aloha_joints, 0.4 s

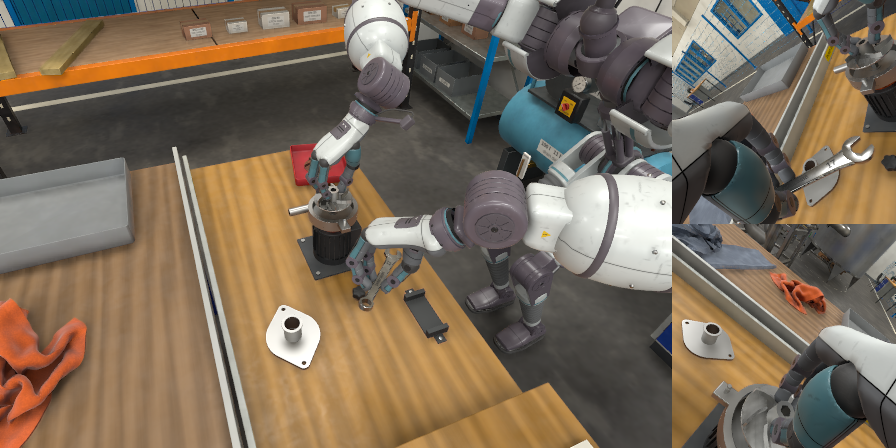R joints 142 31 -111 107 62 -64 79, 786 1 916, 2 -2 -100, 99 12 2, 15, tips 21 41 152, 29 78 155, 5 73 154. L joints 132 64 -98 101 91 -44 -10, 818 300 942, 21 3 -98, -70 70 -13, 10, tips 22 -43 153, 30 -73 154, 6 -74 154. Torso joints 320. Base. Camera 1072 723 1528, -27 -68 -68, -93 36 2
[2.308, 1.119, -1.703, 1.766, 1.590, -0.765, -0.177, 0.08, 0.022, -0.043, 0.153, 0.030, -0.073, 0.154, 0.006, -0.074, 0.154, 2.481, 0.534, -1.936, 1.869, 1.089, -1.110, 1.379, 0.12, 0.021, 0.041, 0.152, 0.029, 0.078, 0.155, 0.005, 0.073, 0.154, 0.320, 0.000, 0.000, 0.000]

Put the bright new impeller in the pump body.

[2.309, 1.120, -1.702, 1.766, 1.592, -0.766, -0.178, 0.00, 0.024, -0.061, 0.147, 0.030, -0.060, 0.150, 0.006, -0.069, 0.152, 2.457, 0.523, -1.958, 1.890, 1.003, -1.133, 1.484, 0.00, 0.025, 0.063, 0.145, 0.029, 0.061, 0.149, 0.007, 0.066, 0.151, 0.319, 0.000, 0.000, 0.000]
